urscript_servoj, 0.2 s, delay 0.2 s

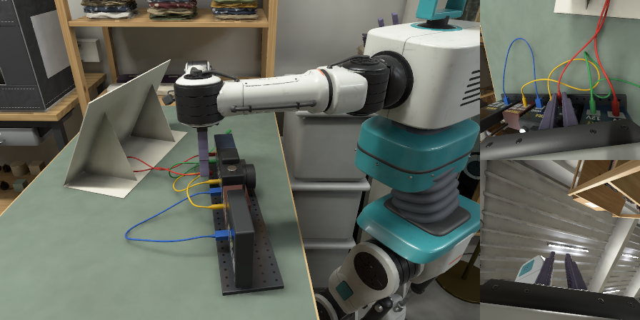R joints -17 8 -8 137 -18 49 -39, 285 -132 406, 16 36 92, 62 69 -38, 26. L joints 88 72 -95 102 -90 107 95, 336 445 63, -37 17 -91, 83 -38 -41, 11. Torso joints 376. Base. Camera -362 783 549, 73 -47 -51, -54 -84 1
servoj([-0.2984, 0.1441, -0.1353, 2.3963, -0.3172, 0.8626, -0.6833]) # right
rq_move(203) # right
servoj([1.5291, 1.2618, -1.6534, 1.7745, -1.5721, 1.8753, 1.6567]) # left
rq_move(234) # left
set_torso([0.376])
set_base([0.000, 0.000, 0.0000])

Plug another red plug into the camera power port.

servoj([1.5135, 1.2129, -1.6544, 1.7431, -1.5708, 1.8573, 1.6758]) # left
rq_move(255) # left
